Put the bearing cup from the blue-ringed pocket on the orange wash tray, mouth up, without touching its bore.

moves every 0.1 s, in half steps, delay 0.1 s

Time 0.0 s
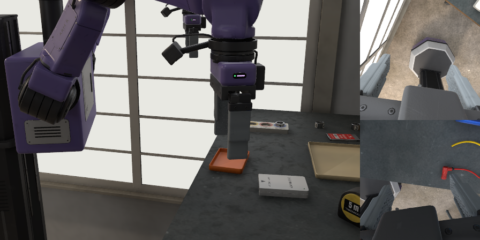C518 R519559400500600500510500400094e463496462 L509553594500600500510500400094e434499633

hold
B501500495
B505500482
R499500498 B509500463
L503500496 B513499446
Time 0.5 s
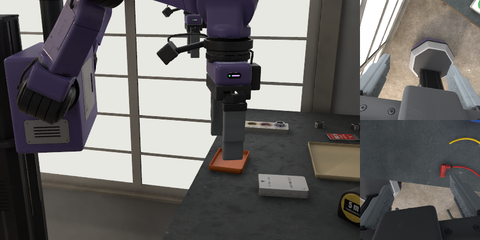C518 R516558397500600500507500400094e462496461 L512553592500600500507500400094e437499632

R499504494 B516499434
L502500495 B518499429
B518499429
B516499435
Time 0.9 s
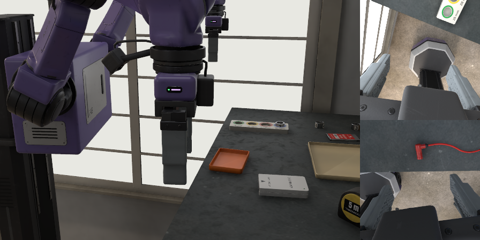C518 R499559380500600500491500400094e455496452 L526553574500600500491500400094e459499625

B514499446
L498498501 B510500462
R501498502 B505500481
R502498504 L498498505
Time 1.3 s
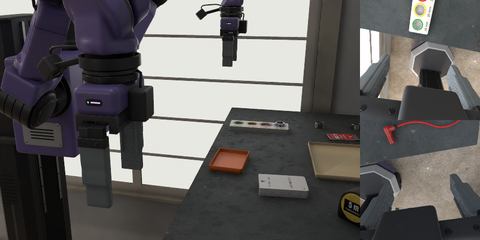C518 R479559366500600500475500403094e448496444 L537553552500600500475500403094e479499615

R503496505
L498500505
hold
hold
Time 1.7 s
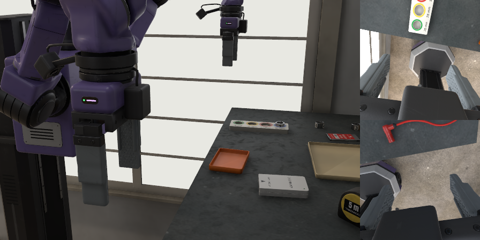C518 R479559367500600500475500403094e448496444 L537553553500600500475500403094e479499614

hold
hold
L515514499500500500460
L533528495500500500460
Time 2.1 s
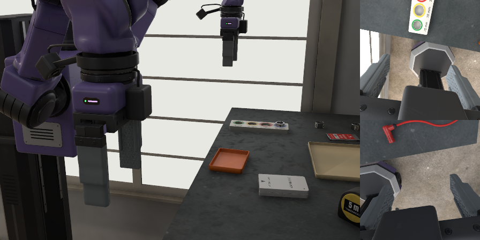C518 R479559367500600500475500403094e448496444 L537553553500600500475500403092e479499614

L558550492500500500476
L577564490
L592578490
L603586489e576544460
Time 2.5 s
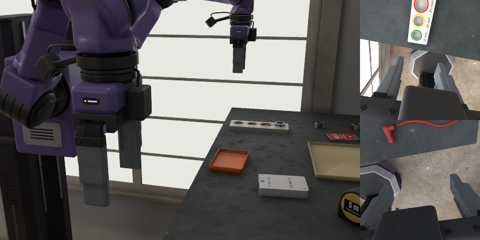C518 R480559367500600500475500403094e448496444 L545560552500600500475500403052e484501612

L609592488e581552455
L609594488e580558454
L601592490
L591586490
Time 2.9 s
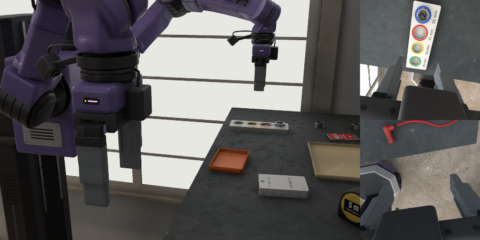C518 R480559367500600500475500403094e448496444 L561573550499600500475500403052e496508605

L578576492
L565566493
L550556494
L536544496
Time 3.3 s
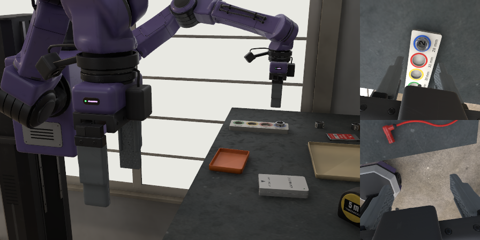C518 R480559367500600500475500403094e448496444 L572584549499600500475500403052e505516598

L522528499
L511514499
hold
L502502499
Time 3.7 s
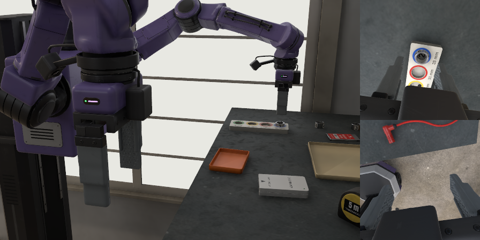C518 R480559367500600500475500403094e448496444 L577590549500600500475500403052e508520595

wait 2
L496518497
L496534495
L493548494
L496550495e509518505
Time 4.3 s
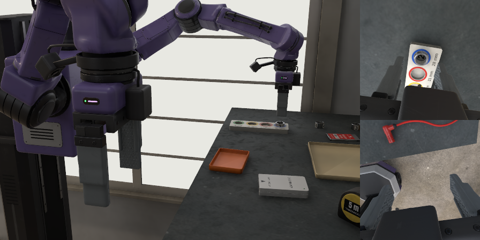C518 R479559367500600500475500403094e448496444 L576591548500600500475500403052e508520595

L497542499
L498534501
L500520500
hold
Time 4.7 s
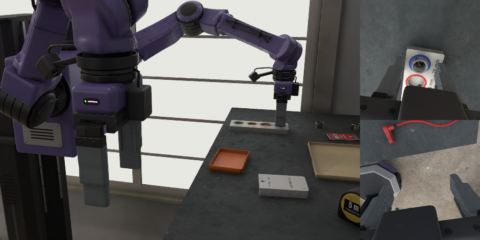C518 R480559367500600500475500403094e448496444 L576598548500600500475500403052e510523595

hold
L500502500500500500460
L500500500500500500460
L500500500500500500460
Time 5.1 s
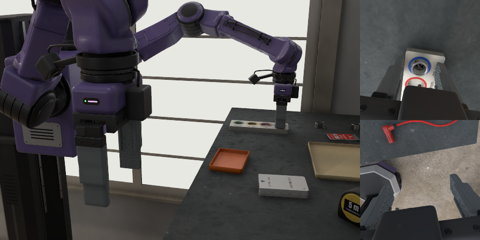C518 R480559367500600500475500403094e448496444 L576600548500600500475500403051e510523595

L500500500500500500474
hold
L500498500
L500496500
L500488500
L500478500
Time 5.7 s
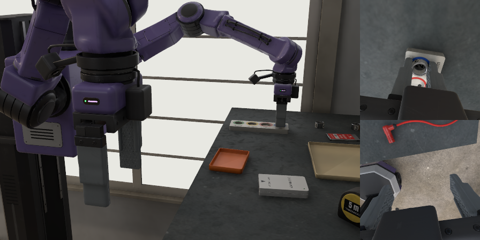C518 R480559367500600500475500403094e448496444 L576600548500600500475500403026e510523595

L498460501
L498446501
L500438500
L500442500
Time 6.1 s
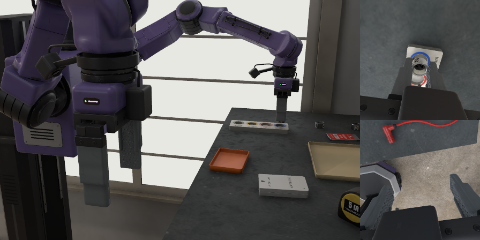C518 R480559367500600500475500403094e448496444 L576594548500600500475500403026e509521595

L500456500
hold
hold
hold
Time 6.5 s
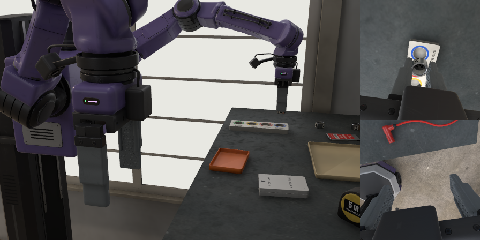C518 R479559367500600500475500403094e448496444 L576587548500600500475500403026e507519595

hold
L487500482
L471500463e497492493
L451500434e492484484
L438498414e490480474
